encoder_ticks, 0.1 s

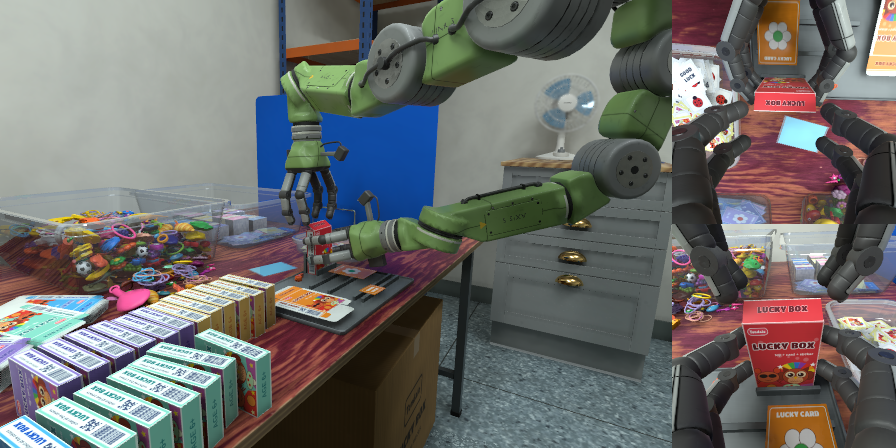R joints -35 -24 30 71 87 40 -9, 546 -46 58, 97 -1 -26, -1 -100 0, 59, tips 18 -37 146, 18 38 146, -18 38 146, -18 -37 146. L joints -26 32 33 33 46 -126 -20, 576 -47 119, -6 0 -100, 0 100 0, 65, tips 18 41 147, 18 -41 146, -18 -41 147, -18 41 147. Torso joints 660. Base. Camera 98 622 269, 52 -83 -20, -85 -53 1
1651,1770,2388,2860,3039,2505,1948,59,18,-37,146,18,38,146,-18,38,146,-18,-37,146,1756,2413,2423,2419,2567,620,1820,65,18,41,147,18,-41,146,-18,-41,147,-18,41,147,660,0,0,2048

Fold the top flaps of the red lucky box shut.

1652,1770,2388,2860,3039,2505,1948,44,18,-35,146,18,34,146,-18,34,146,-18,-34,146,1756,2420,2408,2418,2557,636,1811,66,18,41,147,18,-40,146,-18,-41,147,-18,41,147,660,0,0,2048
